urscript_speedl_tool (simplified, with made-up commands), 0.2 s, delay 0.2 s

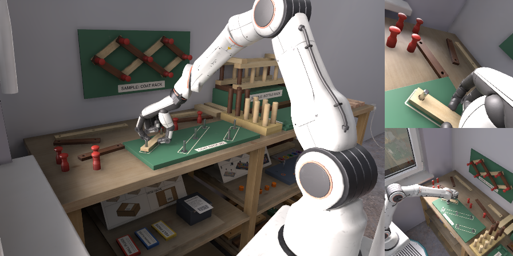R -129 425 1009, -2 100 0, -95 -2 31, 12, tips 24 43 154, 25 89 156, 9 64 89, -14 61 79, -31 59 72. Base. Camera 444, 1 34 94, 100 -3 0

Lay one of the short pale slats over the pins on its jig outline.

speedl(in_tool([0.000, 0.000, 0.000, 0.00, 0.00, 0.00]), a=5)
rq_move(255)
set_thumb([0.000, -0.009, 0.005])
set_index([-0.002, 0.009, 0.006])
set_middle([0.000, 0.000, 0.000])
set_ring([0.000, 0.000, 0.000])
set_little([0.000, 0.000, 0.000])
set_base([0.000, 0.000, 0.00])
